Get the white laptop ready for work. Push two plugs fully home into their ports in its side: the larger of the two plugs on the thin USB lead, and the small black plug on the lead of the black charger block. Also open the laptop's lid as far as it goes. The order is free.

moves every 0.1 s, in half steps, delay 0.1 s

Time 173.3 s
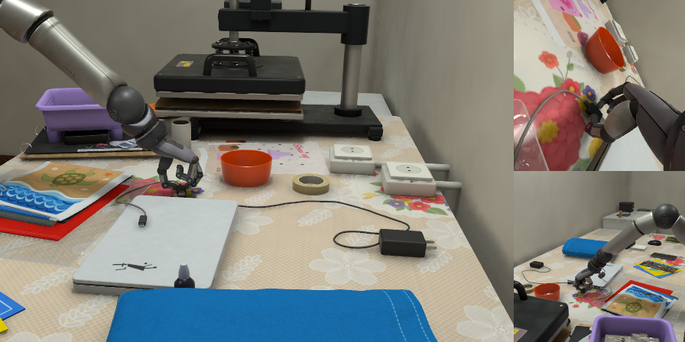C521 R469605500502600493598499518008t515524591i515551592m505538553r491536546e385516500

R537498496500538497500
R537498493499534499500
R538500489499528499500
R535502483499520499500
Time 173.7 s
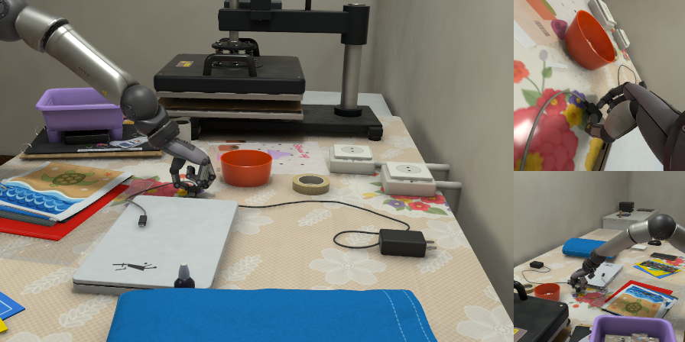C521 R475605499501600493600499498008t515524591i515551592m505538553r491536546e387524512

R532506478
R526506475
R522506474500504500500
R515504478
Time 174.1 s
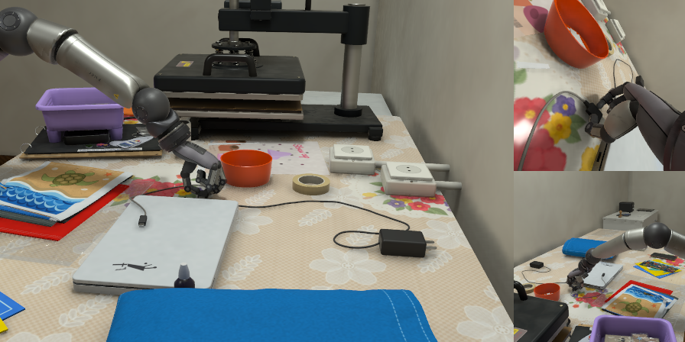C521 R480606495500600493600499492008t515524591i515551592m505538553r491536546e390531515

R510502487
hold
hold
hold
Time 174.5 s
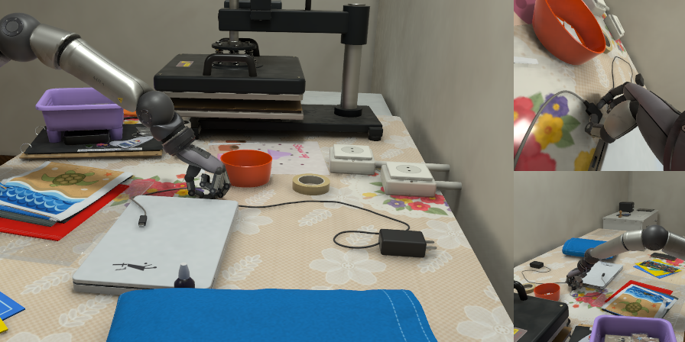C521 R482607493500600493600499491008t515524591i515551592m505538553r491536546e392533513

hold
R497496497
R498496496
R497494494501498499500
R497494494
R497496494
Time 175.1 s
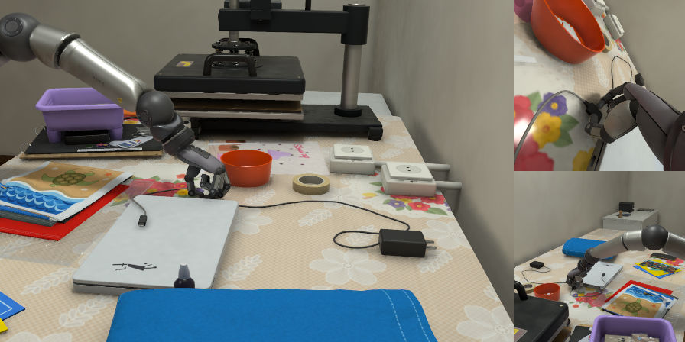C521 R482606492500600493600499491008t515524591i515551592m505538553r491536546e392533512

hold
hold
hold
hold
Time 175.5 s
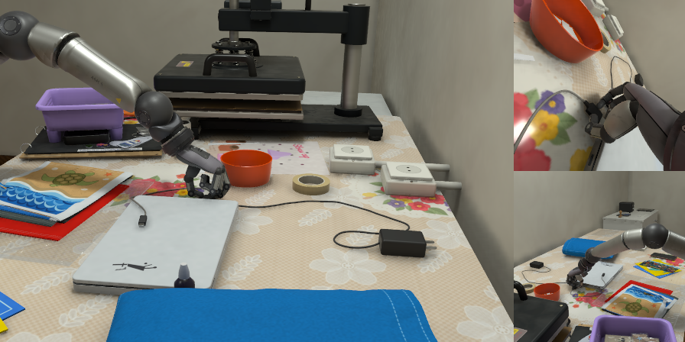C521 R482606492501600493600499492008t515524591i515551592m505538553r491536546e392532511

R499496499499502499500
R498496496
R497498494
R497498494
R497498494
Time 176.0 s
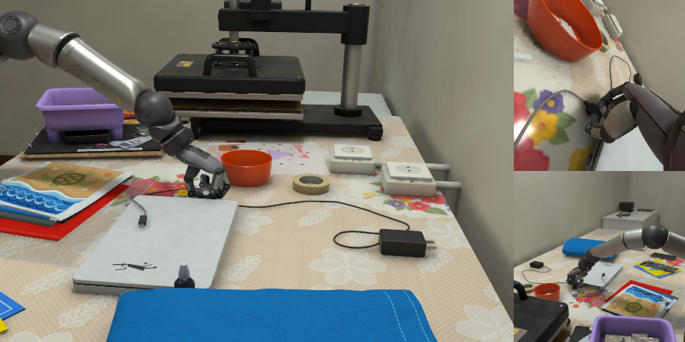C521 R482606491501600493600498491008t515524591i515551592m505538553r491536546e392532511

hold
hold
hold
hold
hold
R497498494
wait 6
R497498497
R497498500
R499496501499500501500
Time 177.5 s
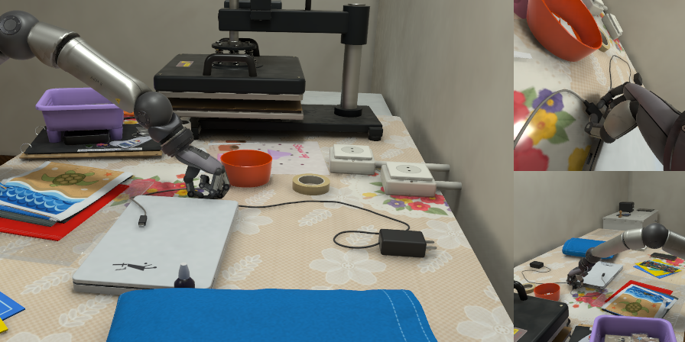C521 R482606491501600493600498491008t515524591i515550592m505538553r491536546e392532511

hold
hold
R497496500
R497496497
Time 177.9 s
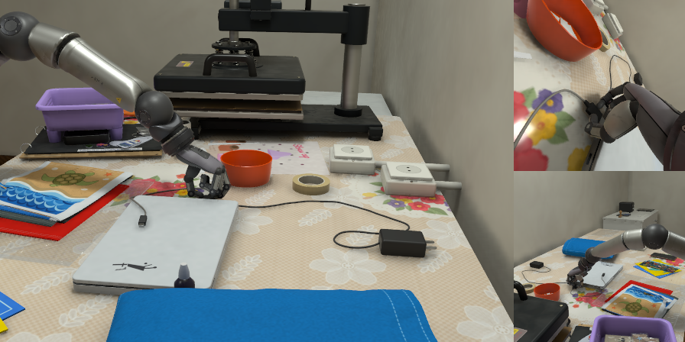C521 R482606491501600492600499491008t515524591i515550592m505538553r491536546e392532512

R496496496
R497498494
R497498494
R497498494
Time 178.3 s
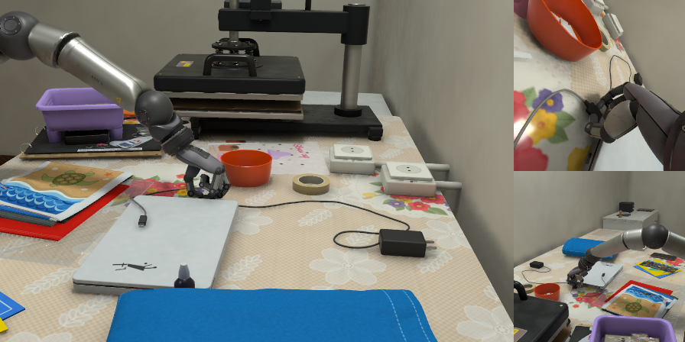C521 R482606491501600492600499491008t515524591i515550592m505538553r491536546e392532511

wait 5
R497498497
R497498500
hold
R497498503
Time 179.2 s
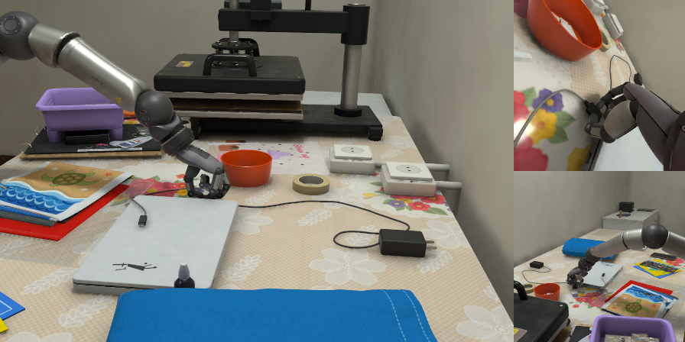C521 R482606491501600492600499491008t515524591i515550592m505538553r491536546e392532511

R497498503
hold
hold
hold
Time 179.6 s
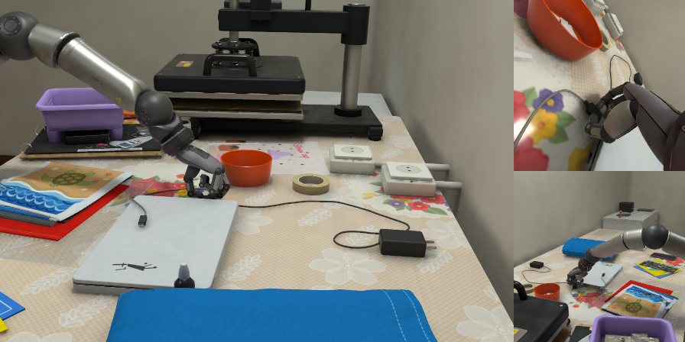C521 R482606491500600492600499491008t515524591i515550592m505538553r491536546e392532512

hold
R499498504
hold
hold
hold
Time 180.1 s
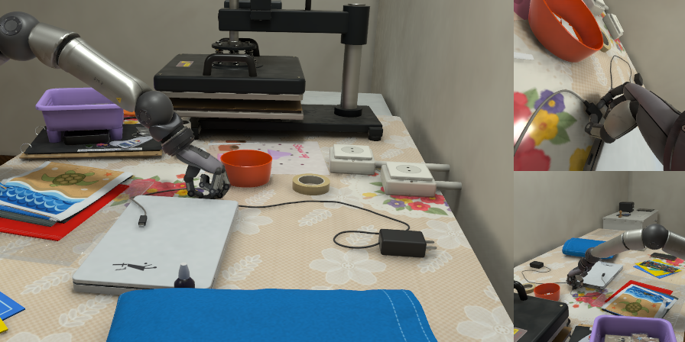C521 R482606491500600492600499491008t515524591i515550592m505538553r491536546e392532512

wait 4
R497496497
hold
R497496494
hold
R497498497
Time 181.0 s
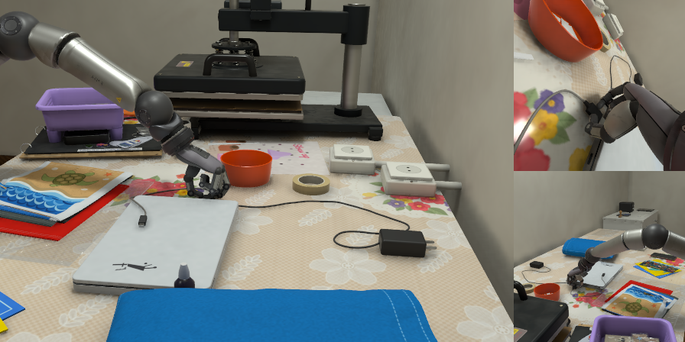C521 R482606491501600492600499491008t515524591i515550592m505538553r491536546e392532512

R497498497
hold
R498498496
hold
R497498497
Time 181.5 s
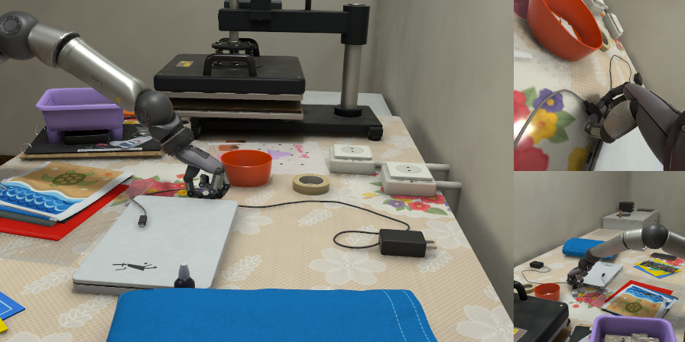C521 R482606491501600492600499491008t515524591i515550592m505538553r491536546e392532511

R497498500
R499498501
hold
R499498504
R499494504
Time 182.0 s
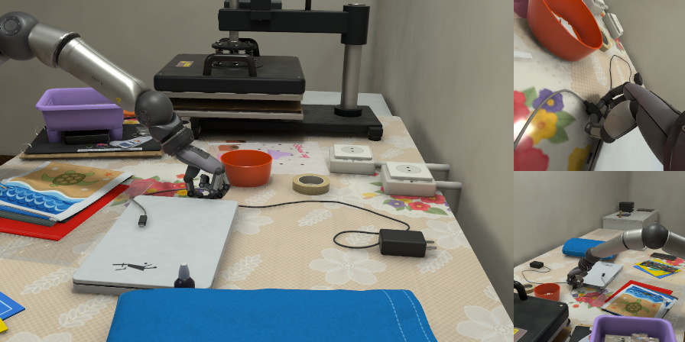C521 R482606491500600492600499491008t515524591i515550592m505538553r491536546e392532512

R497494503
R494496506
hold
R494498503
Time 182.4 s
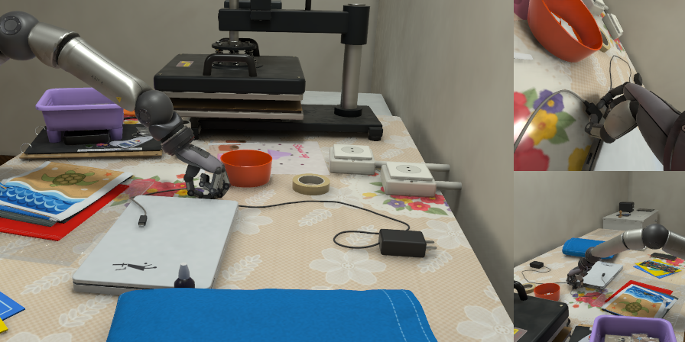C521 R482606491500600492600499491008t515524591i515550592m505538553r491536546e392532512

hold
hold
R499498499
R497498497
R498498496
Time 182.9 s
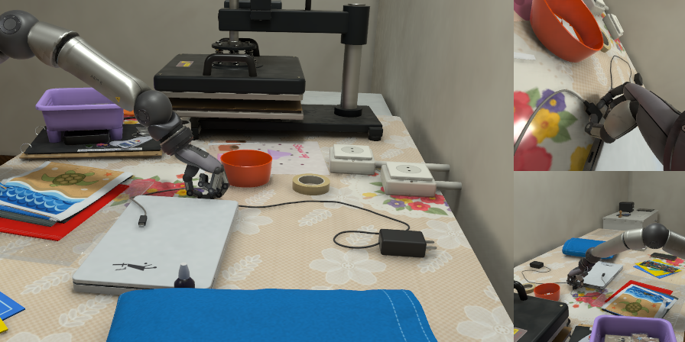C521 R481606492500600492600499491008t515524591i515550592m505538553r491536546e392532512

hold
R497496497
R497496497
hold
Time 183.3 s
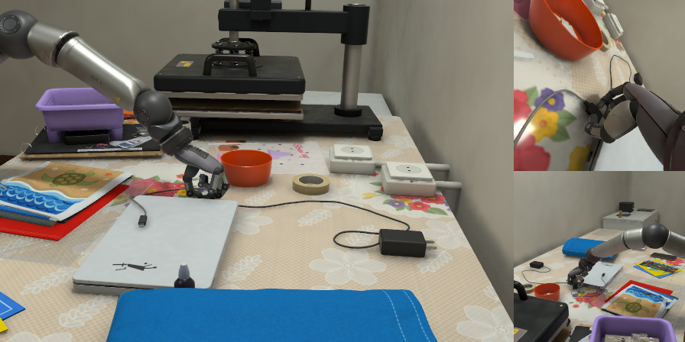C521 R481606491500600492600499491008t515524591i515550592m505538553r491536546e392532512

R498498496
hold
hold
R499500499
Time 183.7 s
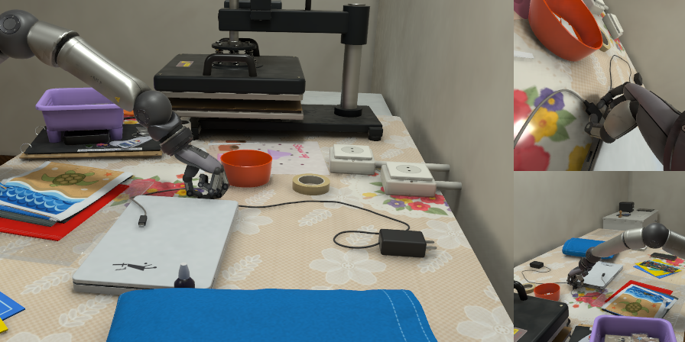C521 R481606491501600492600499491008t515524591i515550592m505538553r491536546e392531511

R499500501
R499502501t499513493
R502500504
R503500503
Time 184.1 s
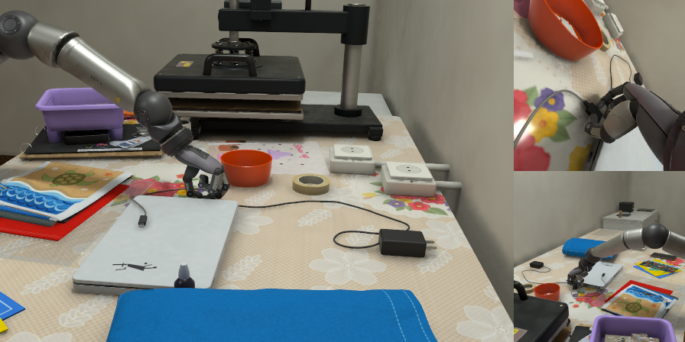C521 R481606491500600492600499491008t515524591i515550592m505538553r491536546e392532512

hold
R500498503
R500496503
hold
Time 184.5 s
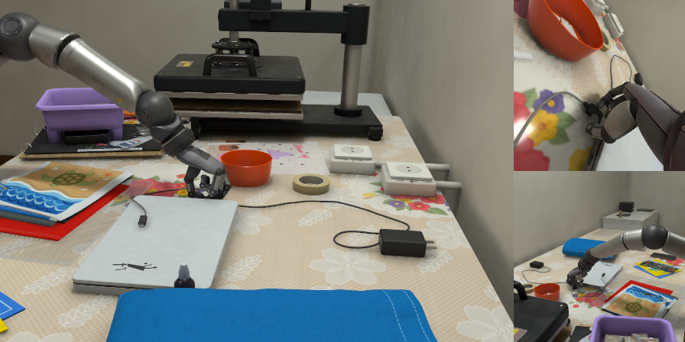C521 R482606491501600492600499491008t513524591i515551593m505538553r491536546e392533512

hold
R499498499
R497498497
hold
R497496497
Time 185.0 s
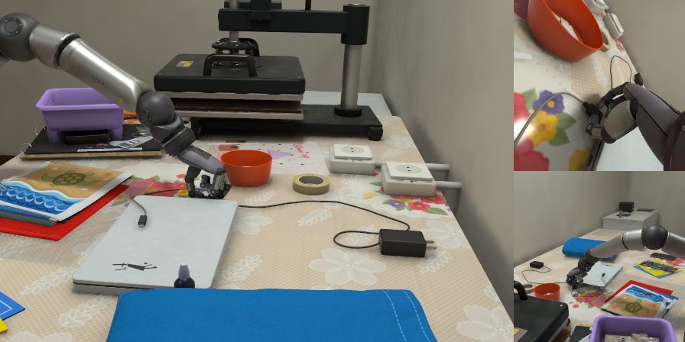C521 R482606491500600492600499491008t513524591i515551593m505538553r491536546e392533512

R497496497
hold
R497498497
Rt502513493
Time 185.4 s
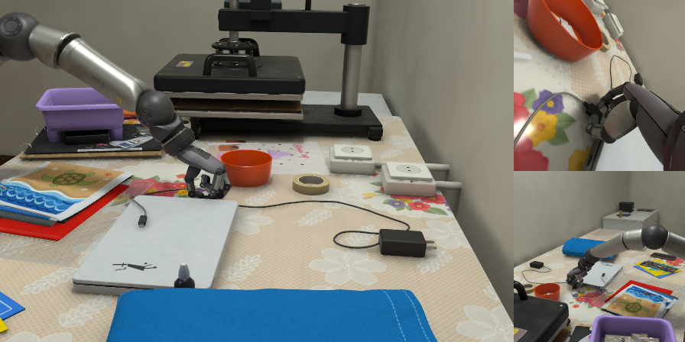C521 R482606491501600492600499491008t514524591i515551593m505538553r491536546e392533511

R497496500
R499494501
hold
R496494504
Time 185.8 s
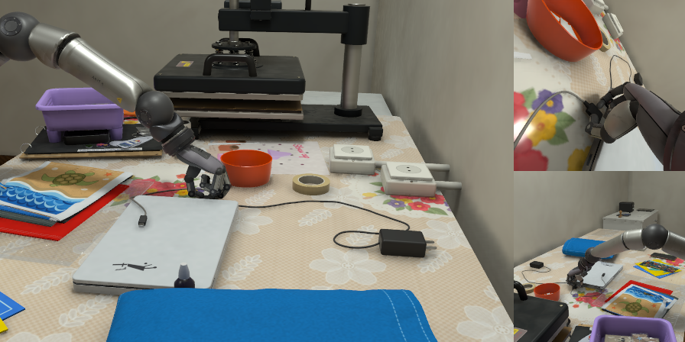C521 R482606491500600492600499491008t514524591i515551593m505538553r491536546e392532511

R496494504
hold
hold
R499496499
hold
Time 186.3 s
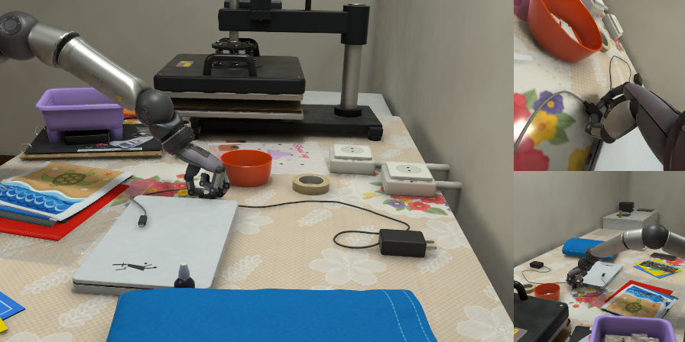C521 R482605491500600492600499491008t514524591i515551593m505538553r491536546e392532512

R497496497
R497498497
R497498497
R497498497
hold
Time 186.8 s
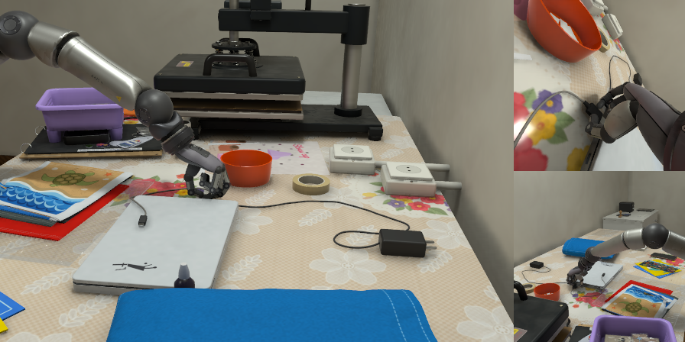C521 R482605491501600492600499491008t514524591i515551593m505538553r491536546e392532511

R498498496
hold
R497500497
R496500502
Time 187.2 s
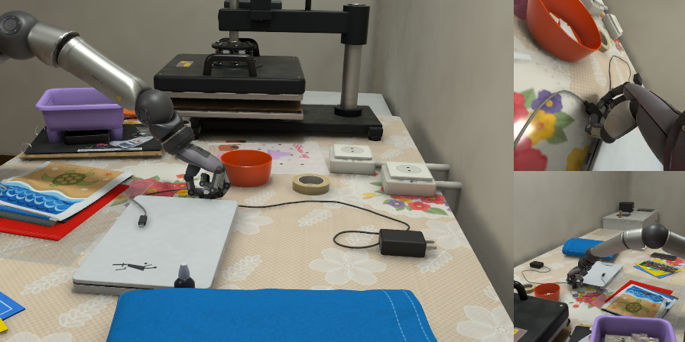C521 R482605491501600492600499491008t515524591i515551593m505538553r491536546e392532511

R493498502
R494498503
R496498504
hold
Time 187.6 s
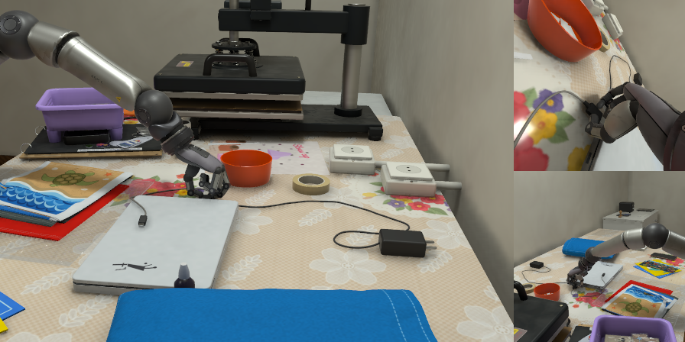C521 R482606491500600492600499491008t514524591i515551593m505538553r491536546e392532512

R497496500
hold
R497496497
hold
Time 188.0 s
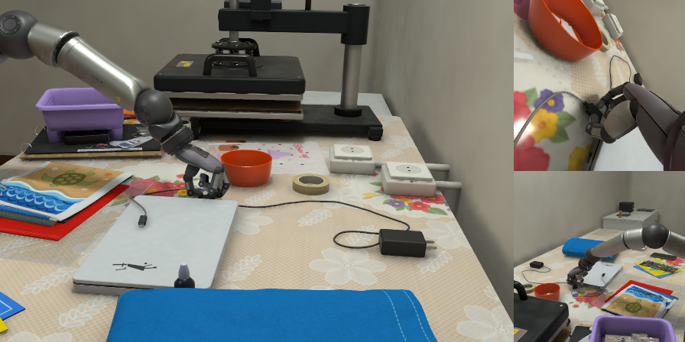C521 R481606491500600492600499491008t514524591i515551593m505538553r491536546e392532511

R498498496
R496496496
hold
hold
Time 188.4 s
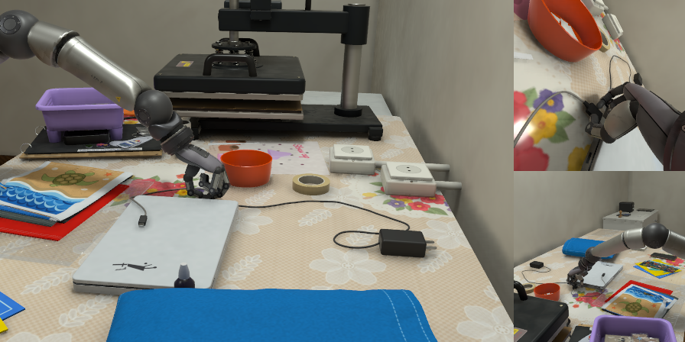C521 R482606491501600492600499491008t514524591i515551593m505538553r491536546e392532511

hold
R497498497
hold
R496500502
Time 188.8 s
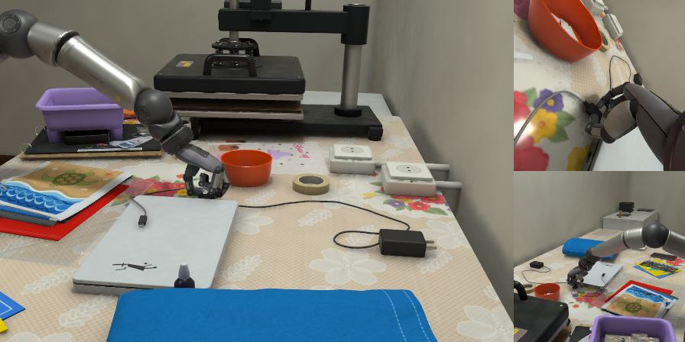C521 R481605491501600492600499491008t514524591i515551593m505538553r491536546e392531511

hold
R496498502
R496496499
R497496497
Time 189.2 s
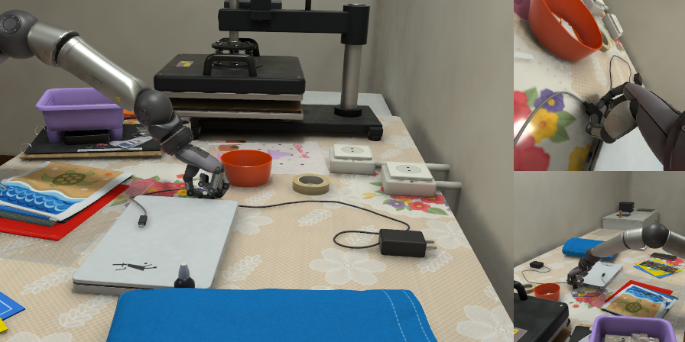C521 R481606491500600492600499491008t514524591i515551593m505538553r491536546e392531511

R498496496
R497498497
R497502500
R496500502
